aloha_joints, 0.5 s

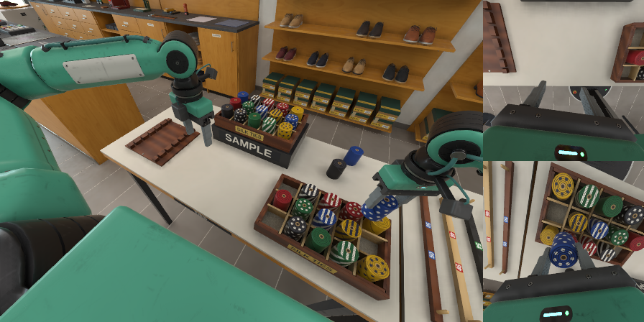R joints 100 48 -94 123 -83 89 50, 472 -184 169, 1 0 -100, -41 91 0, 49. L joints 123 69 -107 127 107 -94 42, 430 319 235, 0 0 -100, -26 -97 0, 70. Torso joints 613. Base. Camera 126 35 562, 61 29 -74, 43 -90 0
[2.138, 1.207, -1.870, 2.223, 1.861, -1.635, 0.730, 0.63, 1.753, 0.843, -1.648, 2.142, -1.446, 1.552, 0.876, 0.44, 0.613, 0.000, 0.000, 0.000]

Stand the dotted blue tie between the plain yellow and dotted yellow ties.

[2.137, 1.206, -1.871, 2.221, 1.860, -1.634, 0.729, 0.63, 1.724, 0.986, -1.643, 2.301, -1.475, 1.554, 0.608, 0.36, 0.613, 0.000, 0.000, 0.000]
